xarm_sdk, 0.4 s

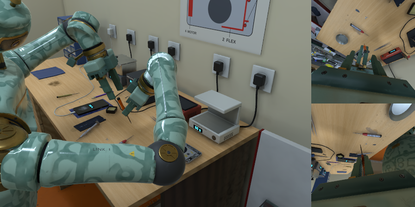R 484 -18 128, -36 50 -79, -72 -68 -10, 9. L 454 -5 201, 29 -17 -94, 72 69 10, 49. Base. Camera 219 -706 529, 42 78 -46, 87 -49 -2
right.set_servo_cartesian([483.7, -18.0, 128.4, -173.1, 37.4, -42.3])
right.set_gripper_position(72)
left.set_servo_cartesian([453.8, -4.7, 200.7, 174.1, 19.0, 132.0])
left.set_gripper_position(378)
base.move(0.0, 0.0, 0.0)

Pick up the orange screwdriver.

right.set_servo_cartesian([483.8, -18.0, 128.4, -173.1, 37.5, -42.4])
right.set_gripper_position(0)
left.set_servo_cartesian([464.5, -4.0, 174.3, 174.1, 18.9, 131.7])
left.set_gripper_position(246)
